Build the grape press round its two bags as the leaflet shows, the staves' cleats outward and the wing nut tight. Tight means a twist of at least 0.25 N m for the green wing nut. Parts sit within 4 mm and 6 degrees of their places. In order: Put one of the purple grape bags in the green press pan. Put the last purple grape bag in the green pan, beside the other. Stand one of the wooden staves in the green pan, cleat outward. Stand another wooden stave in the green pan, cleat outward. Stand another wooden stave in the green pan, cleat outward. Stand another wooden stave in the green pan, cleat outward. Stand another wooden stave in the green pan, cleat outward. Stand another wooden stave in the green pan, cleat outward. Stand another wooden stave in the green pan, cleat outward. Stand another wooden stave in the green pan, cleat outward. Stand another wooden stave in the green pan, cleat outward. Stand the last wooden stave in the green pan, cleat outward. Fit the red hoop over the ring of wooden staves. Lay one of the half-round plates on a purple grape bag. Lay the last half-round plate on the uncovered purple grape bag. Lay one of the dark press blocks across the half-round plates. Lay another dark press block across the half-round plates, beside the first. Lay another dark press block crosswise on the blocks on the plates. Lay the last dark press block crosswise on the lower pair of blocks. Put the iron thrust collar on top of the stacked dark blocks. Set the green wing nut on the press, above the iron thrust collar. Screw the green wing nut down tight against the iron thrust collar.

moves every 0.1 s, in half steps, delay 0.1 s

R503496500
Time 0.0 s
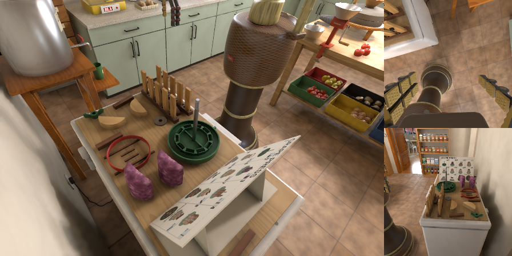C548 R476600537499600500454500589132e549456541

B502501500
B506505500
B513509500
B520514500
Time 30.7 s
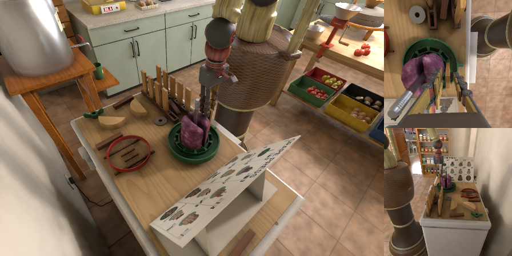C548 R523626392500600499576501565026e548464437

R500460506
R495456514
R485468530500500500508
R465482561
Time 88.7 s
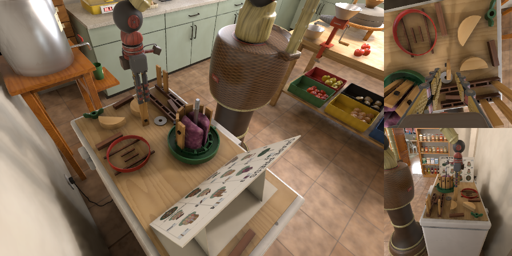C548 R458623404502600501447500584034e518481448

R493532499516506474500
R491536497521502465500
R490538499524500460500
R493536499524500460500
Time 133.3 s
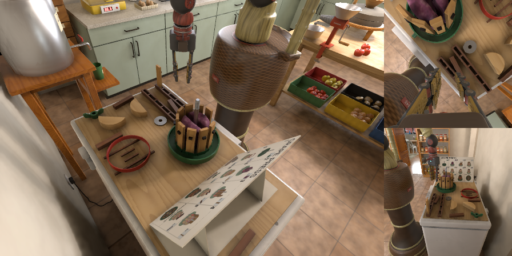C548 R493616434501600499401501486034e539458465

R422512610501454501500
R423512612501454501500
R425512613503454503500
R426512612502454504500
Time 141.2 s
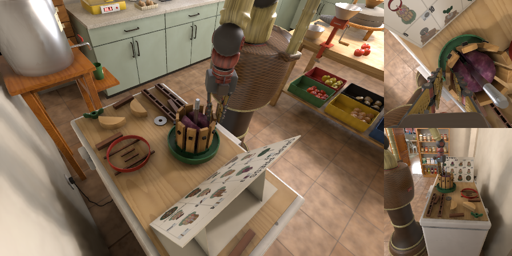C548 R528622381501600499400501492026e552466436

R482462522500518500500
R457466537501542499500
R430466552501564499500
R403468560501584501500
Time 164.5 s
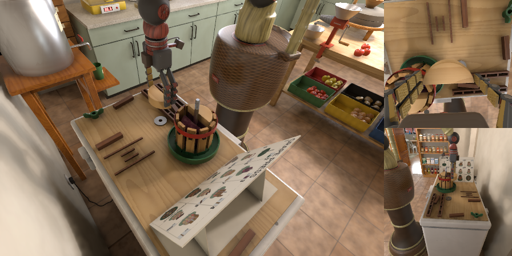C548 R480611392499600500438500578116e531467445

R609500433500496497500
R604514438
R583520455499496499500
R556518473
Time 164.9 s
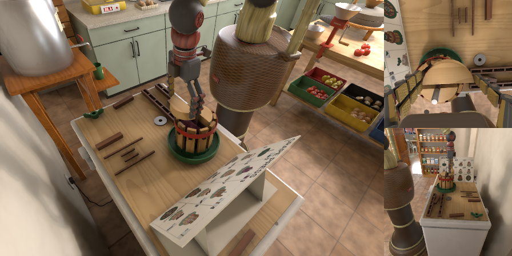C548 R503612377499600501436499576116e543466438

R528508491
hold
hold
hold
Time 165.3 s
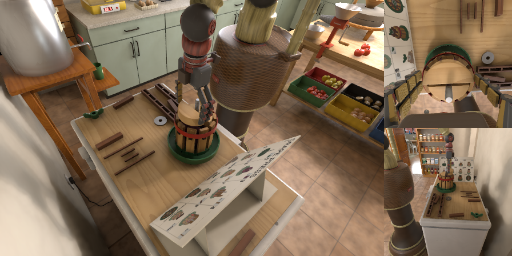C548 R506613376500600500435500576116e544467437

hold
hold
R509504508
R513510512500502500500
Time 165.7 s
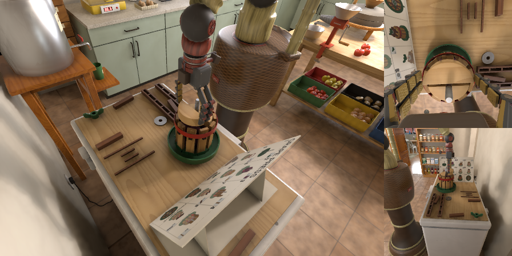C548 R507614376500600500435500576116e544467436

R513516512
R506516505
R502522504
R500522503
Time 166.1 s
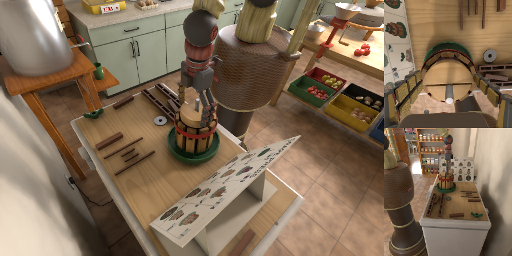C548 R508618377500600500436500577116e544468435

R500522503
R500516503499500501512
R502510504
hold
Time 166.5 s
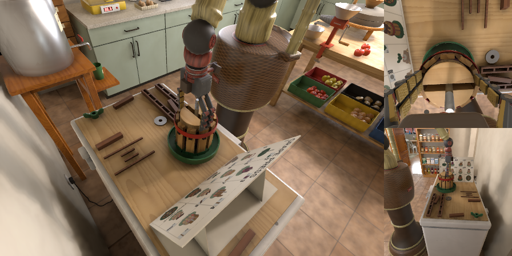C548 R508622377500600500436500577116e542471433

hold
hold
hold
hold
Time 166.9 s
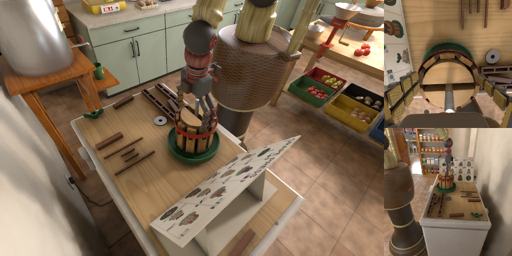C548 R508623377500600500436500577128e542471433

hold
R501478501
R503452500500500500460
R510416490500500500460
R522392479500500500460
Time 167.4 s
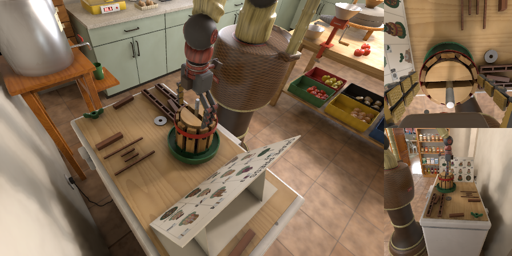C548 R508617376500600500436500577128e543469435

R538386459
R553398440
R567420420501500499460
R575438408501500499460
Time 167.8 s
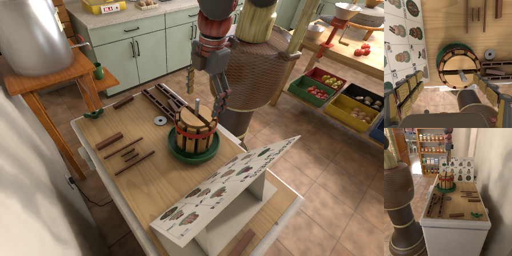C548 R517596367499600499436500577110e552460440

R582454404501498499460
R583464402501498499460
R584476401499498499460
R583484397499498499461
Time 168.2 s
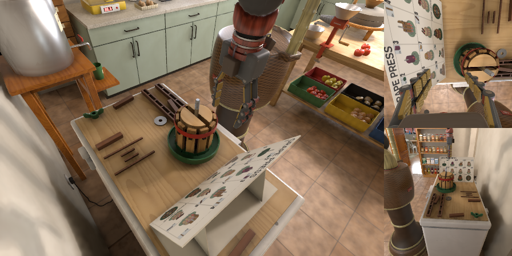C548 R533588347499600501435499576077e558461433

R578492393499496499500
R574496388499494499500
R571496389
R573490390
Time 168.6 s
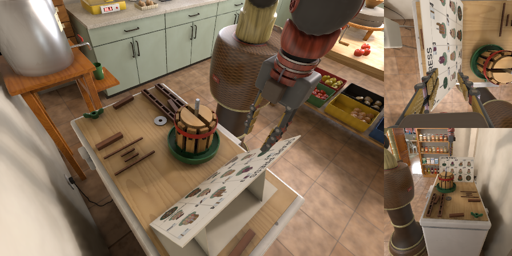C548 R550587321500600501433499574042e565471415

R570496396
R563512403499502499500
R545544414
R527570424
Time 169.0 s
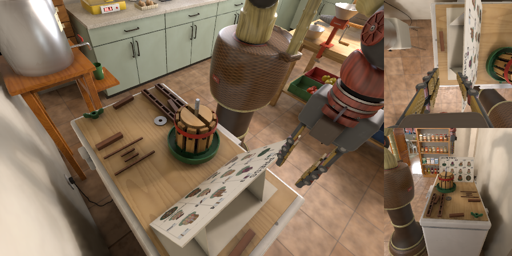C548 R562589301500600502433499575042e570486400

R508600442
R493614455
R479626472496498499500
R471626481
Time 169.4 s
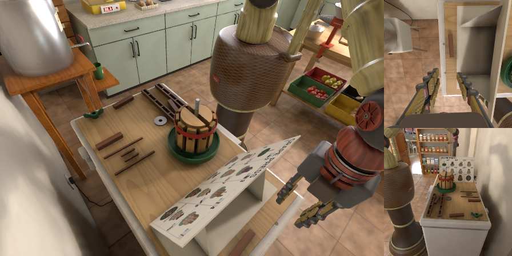C548 R563609290500600502433499574042e570501391

R466628490
R464628494497498500500
R460626499497496500500
R460618501
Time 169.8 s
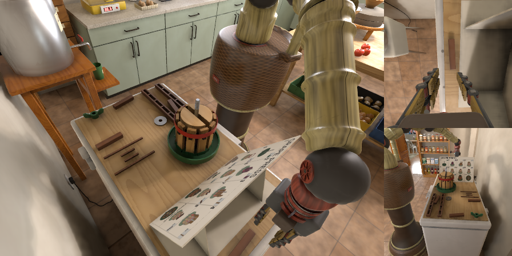C548 R556634287501600502432499573042e566520384

R468592505497498500500
R478560506
R489526506
hold
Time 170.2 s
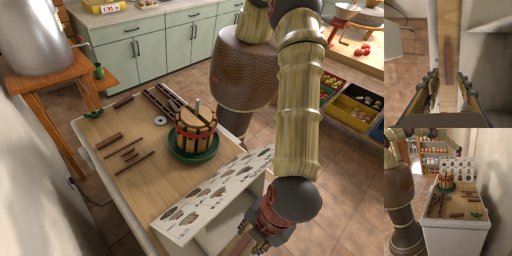C548 R550652287501600501431500572042e562534382

hold
hold
R499496504
hold
